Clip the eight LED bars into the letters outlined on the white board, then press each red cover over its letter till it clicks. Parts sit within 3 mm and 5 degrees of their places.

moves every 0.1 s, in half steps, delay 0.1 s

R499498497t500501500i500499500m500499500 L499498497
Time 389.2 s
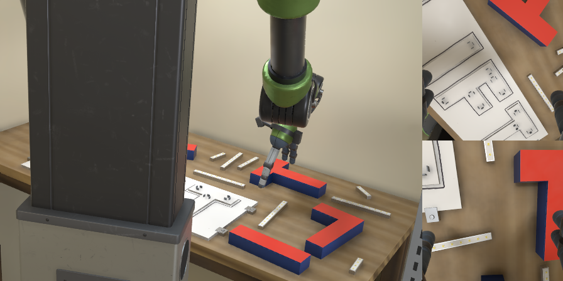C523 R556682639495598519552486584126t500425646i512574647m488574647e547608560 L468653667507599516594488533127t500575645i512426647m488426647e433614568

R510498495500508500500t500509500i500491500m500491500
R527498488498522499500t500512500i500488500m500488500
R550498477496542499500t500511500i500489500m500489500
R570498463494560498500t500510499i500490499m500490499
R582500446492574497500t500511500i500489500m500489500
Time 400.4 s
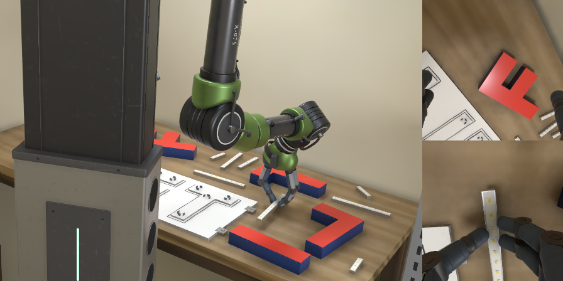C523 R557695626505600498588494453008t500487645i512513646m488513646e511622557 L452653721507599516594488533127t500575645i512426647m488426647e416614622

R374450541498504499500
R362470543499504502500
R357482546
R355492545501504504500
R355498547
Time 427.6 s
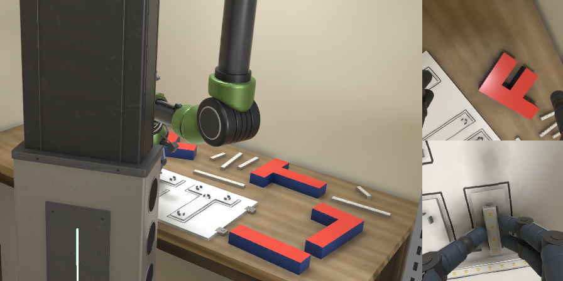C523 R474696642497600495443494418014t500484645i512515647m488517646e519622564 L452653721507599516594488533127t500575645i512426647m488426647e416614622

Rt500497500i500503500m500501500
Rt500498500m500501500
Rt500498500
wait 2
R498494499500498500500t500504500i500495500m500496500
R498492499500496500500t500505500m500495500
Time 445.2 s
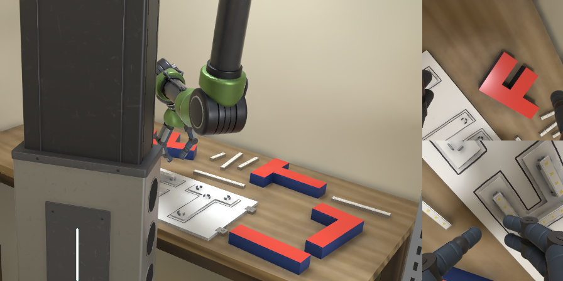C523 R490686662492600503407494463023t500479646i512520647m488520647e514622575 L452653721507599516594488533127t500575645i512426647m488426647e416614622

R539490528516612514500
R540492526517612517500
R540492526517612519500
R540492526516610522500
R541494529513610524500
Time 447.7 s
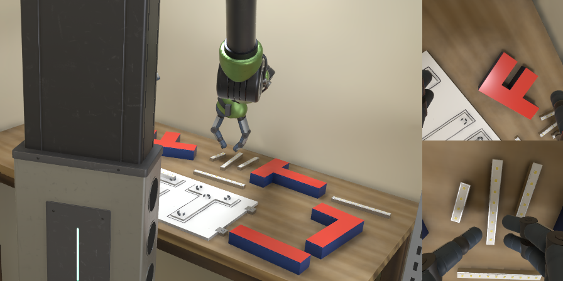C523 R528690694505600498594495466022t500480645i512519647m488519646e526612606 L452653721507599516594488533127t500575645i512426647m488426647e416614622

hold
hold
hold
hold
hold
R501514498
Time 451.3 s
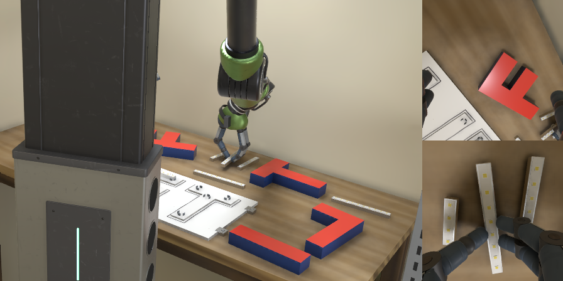C523 R529697694505600498589495455008t500487644i512512646m488512646e527612607 L452653721507599515594488533127t500575645i512426647m488426647e416614622

R467434393498504499500
R461450374497506501500
R457470362497506501500
R454482357497506501500
R454492357497506501500
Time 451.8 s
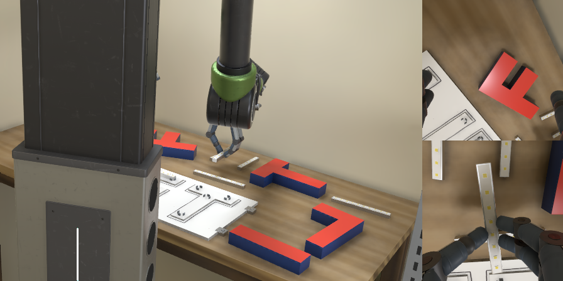C523 R522686673504600497588495452008t500487644i512512646m488512646e521620584 L452653721507599516594488533127t500575645i512426647m488426647e416614622

R454496357
R456498358497504503500
R454500357497506503500
R454502357
R454508357497506501500
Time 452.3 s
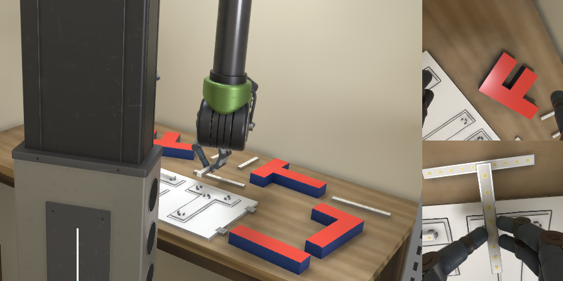C523 R513685645503600496586495449008t500487644i512512646m488512646e517622555 L452653721507599515594488533127t500575645i512426647m488426647e416614622

R457516362
R461526370497504501500
R469536400497504501500
R479542431
R489534464
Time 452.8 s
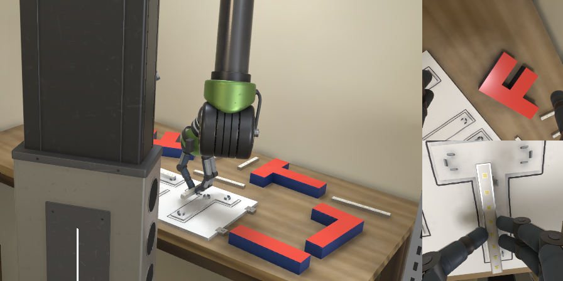C523 R505690620502600494585495447008t500487644i512512646m488512646e518615530 L452653721507599516594488533127t500575645i512426647m488426647e416614622

R495520483
R498508493
hold
hold
hold
R499504497500502500500t500513495i500486494
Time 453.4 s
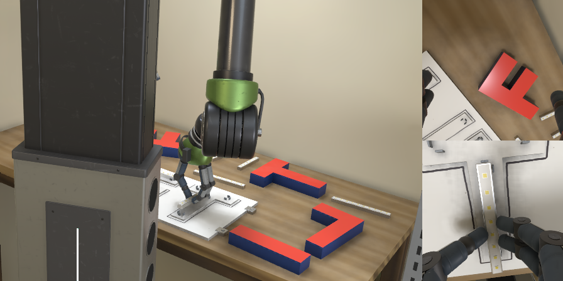C523 R504694617502600494584495446008t500487644i512512646m488512646e519614527 L452653721507599516594488533127t500575645i512426647m488426647e416614622

R501508498499502502500
R500514500
R500514500
R502512501
R502510501
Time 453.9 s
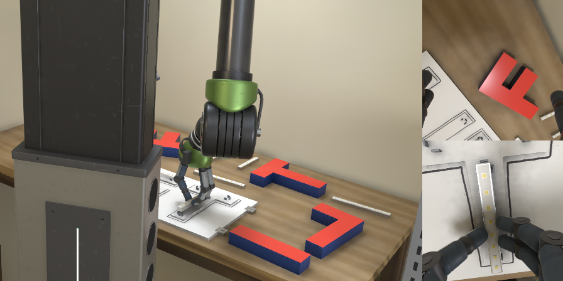C523 R504696617501600493584495446009t500486644i512512646m488512646e518614528 L452653721507599516594488533127t500575645i512426647m488426647e416614622

R502510501505500498500
R498510499508500494500
R499508497508500494500
hold
hold
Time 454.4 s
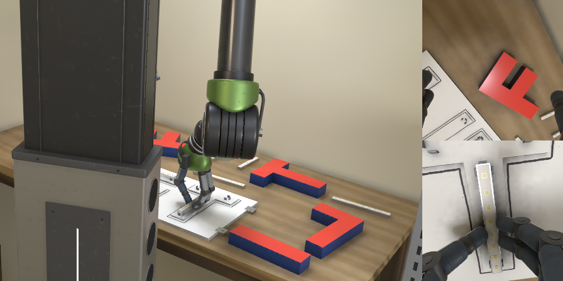C523 R504698617503600497584495445008t500486644i512512646m488512646e519614527 L452653720507599516594488533127t500575645i512426647m488426647e416614622

hold
hold
Rt500507498i500493498m500494498
R500498500t500499500i500499500m500499500
R500496500t500499500i500501500m500502500
R500494500t500497500i500503500m500503500
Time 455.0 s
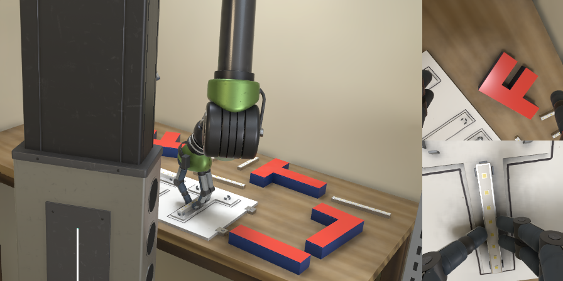C523 R504697617504600497584495445011t500485645i512512647m488513646e519614527 L452653721507599516594488533127t500575645i512426647m488426647e416614622

R498486499t500497500i500504500m500504500
R499478497
R499480497i500504500
Rt500499500m500502500
Rt500498500m500502500
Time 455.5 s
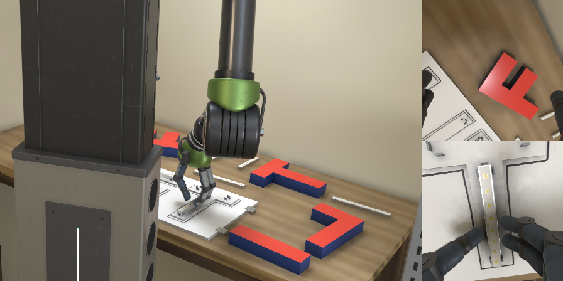C523 R504695617504600497584495446018t500482645i512517647m488517646e520614526 L452653721507599516594488533127t500575645i512426647m488426647e416614622

hold
R501498498i500501500
hold
Rt500503500i500496500m500496500
R500496500t500504500i500495500
R502492501500498500500i500495500m500496500
R503492503t500504500i500495500m500496500
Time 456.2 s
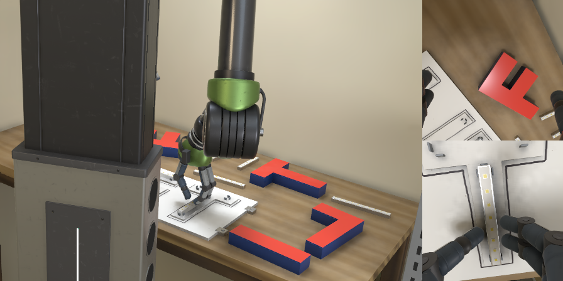C523 R504694617504600497584495445016t500483645i512515647m488516646e519614526 L452653721507599516594488533127t500575645i512426647m488426647e416614622

R505496504t500504500i500495500m500496500
R504502506500498500500m500496500
R503506503t500504500m500496500
R501510503501498498500t500503499i500497499m500497499
R502512501t500502500i500499500m500499500
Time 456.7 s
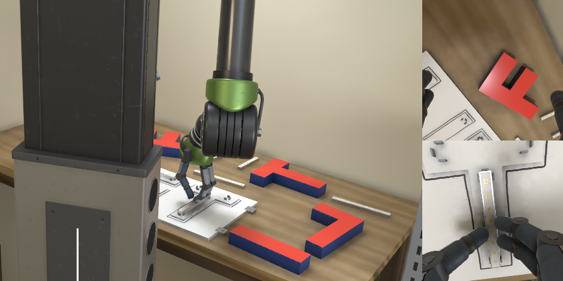C523 R505694618504600497584495447005t500488645i512510647m488511646e519614527 L452653721507599516594488533127t500575645i512426647m488426647e416614622

R500518500t500504499i500496499m500496499
R501522498t500500501i500501500m500500501
R499524497t500504499i500496499m500496499
R499528497t500499501i500501500m500500501
R501528498
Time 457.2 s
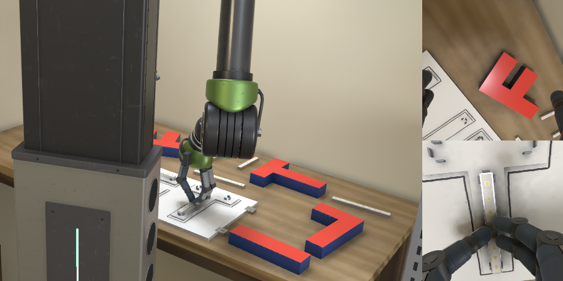C523 R505696619505600498585495447002t500491644i512510646m488510646e519614528 L452653720507599516594488533127t500575645i512426647m488426647e416613622

Rt500503499i500496499m500496499
Rt500509496i500491497m500491497
Rt500513493i500487495m500487495
Rt500513494
hold
R501522496t500511495i500488496
R501508496t500504498i500495498m500494498
R503488499t500490502i500507501m500507501
R506466506499504502500t500481503i500516502m500516502
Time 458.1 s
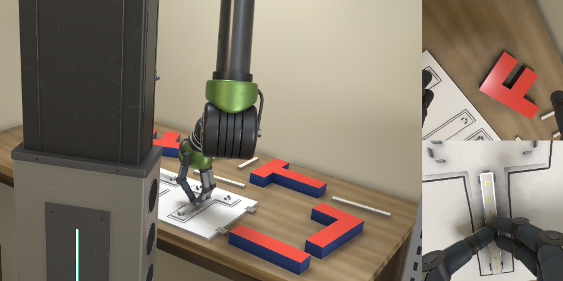C523 R505696619505600498585495447000t500492643i512510645m488510645e519615528 L452653720507598516594488533127t500575645i512426647m488426647e416614622

R516444520499512502500t500478503i500519502m500519502
R540434548500530500500t500486502i500513501m500513501
R567440576500548500500t500494500
R594456594500560500500
R613472601500566500500
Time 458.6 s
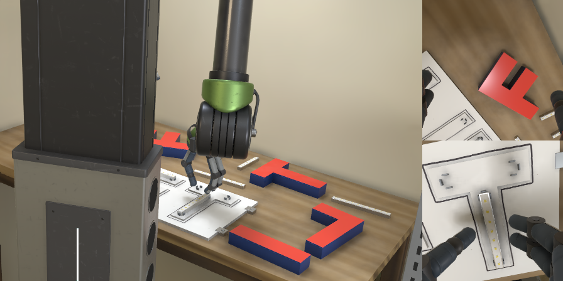C523 R510687625504600497577495436037t500472646i512527647m488527647e516616531 L452653721507599516594488533127t500575645i512426647m488426647e416614622

R630486594501566498500
R641494583501566498500
R648496566501564498500
R653498553501562498500
R658498540501560498500
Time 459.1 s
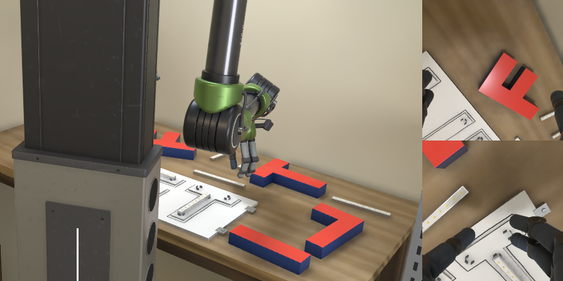C523 R535684644501600495542495409038t500472645i512527647m488527647e512621549 L452653721507599515594488533127t500575645i512426647m488426647e416614622

R662500529501558498500
R664500517499556497500
R664500504499556497500
R664500491499554497500
R662502480501552498500
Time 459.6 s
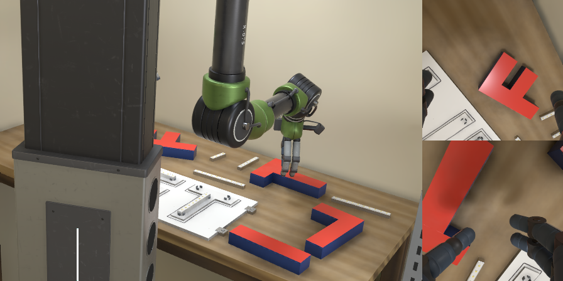C523 R567684650499600495502495400038t500472645i512527647m488527647e518622565 L452653721507599516594488533127t500575645i512426647m488426647e416614622

R659506469501550498500
R658510460501550498500
R653518449499548497500
R642526446499546497500
R609538453498536499500
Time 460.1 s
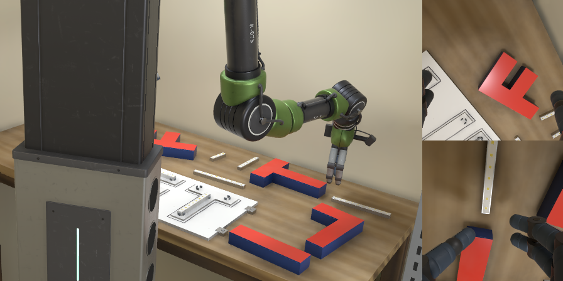C523 R600685644497600495467495406038t500472645i512527647m488527647e529621574 L452653721507599516594488533127t500575645i512426647m488426647e416614622

R574542464499524497500
R538534477
hold
R504506495501502498500
hold
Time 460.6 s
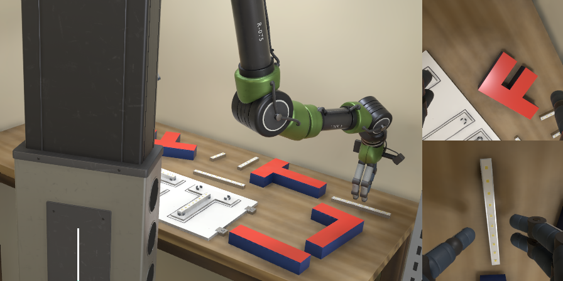C523 R615692637497600495452494412038t500472645i512527647m488527647e537619578 L452653721507599516594488533127t500575645i512426647m488426647e416614622

hold
hold
R498514499t500504500i500495500m500494500
R496528499
R496538499t500504500i500495500m500494500
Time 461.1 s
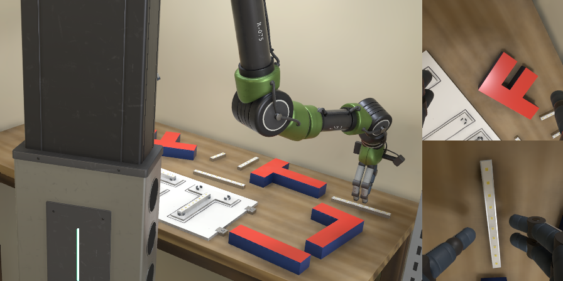C523 R615694637497600495452495413035t500473645i512525647m488525647e537619578 L452653721507599516594488533127t500575645i512426647m488426647e416614622

R496538499t500504501i500495500m500494500
R496532499t500504500i500495500m500494500
R496522499t500505500i500495500m500494500
R496512499t500506500i500495500m500494500
Rt500505500i500495500m500494500
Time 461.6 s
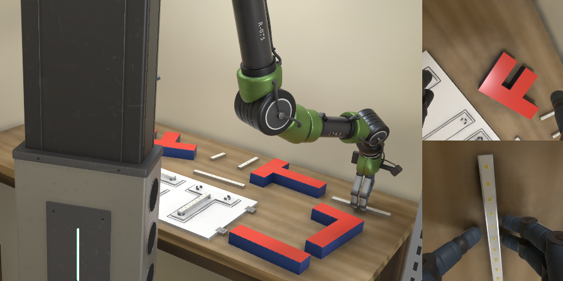C523 R615700637497600495452495413021t500480645i512518647m488516647e538619579 L452653721507599516594488533127t500575645i512426647m488426647e416614622

Rt500505500i500495500m500494500
Rt500505500i500495500m500494500
Rt500501500i500495500m500496499
Ri500495500m500499499
Rt500505498i500497499m500495498
R499502497t500511496i500493497m500490497
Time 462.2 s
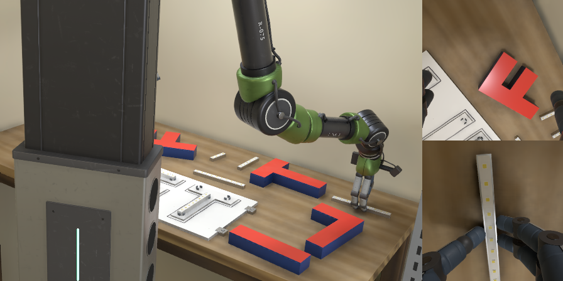C523 R615701637498600496452495413011t500484646i512512647m488511647e538619579 L452653721507599516594488533127t500575645i512426647m488426647e416614622

Rt500518492i500489494m500486494
Rt500518492i500488494m500485494
R497496497
R494472498500498500500
R485446499500496500500
R456424504500488500500i500488495
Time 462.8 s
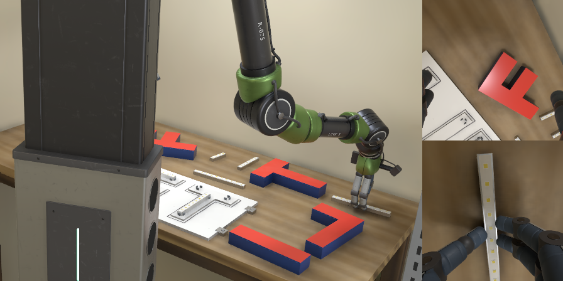C523 R614699637497600495452495412008t500485645i512511646m488511647e538619578 L452653721507599516594488533127t500575645i512426647m488426647e416614622

R421416508500480500500
R388426512500472500500
R368444513499466502500
R355466515499464502500
R351480516501462503500
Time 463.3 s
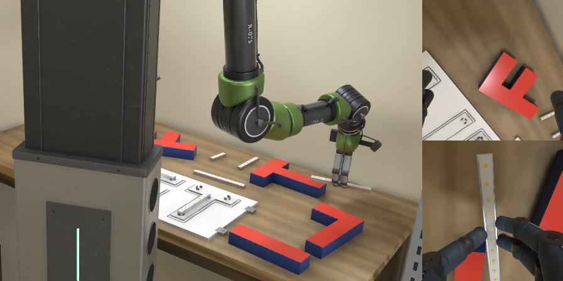C523 R597685640498600495467495406008t500485645i512511646m488511647e527622572 L452653721507599516594488533127t500575645i512426647m488426647e416614622

R348490517501460503500
R348494517501460503500
R348498517501460503500
R348498517501460503500
R348500517501460503500
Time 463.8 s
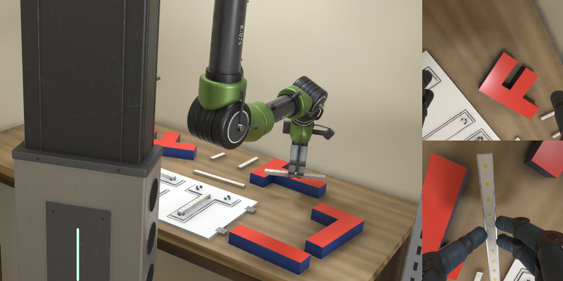C523 R567684644499600495494495400008t500485645i512511646m488511647e515622561 L452653721507599516594488533127t500575645i512426647m488426647e416614622

R348500517501460503500
R346500516501462503500
R346500516499462502500
R348498517501462503500
R348500517501460504500
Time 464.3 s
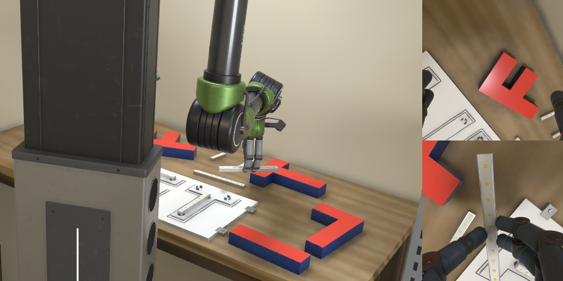C523 R536684648501600494521494402008t500485645i512511646m488511647e513621552 L452653721507599516594488533127t500575645i512426647m488426647e416614622

R348500517501460504500
R347500519499460504500
R345500518499460502500
R345500518499460502500
R345498518501462503500
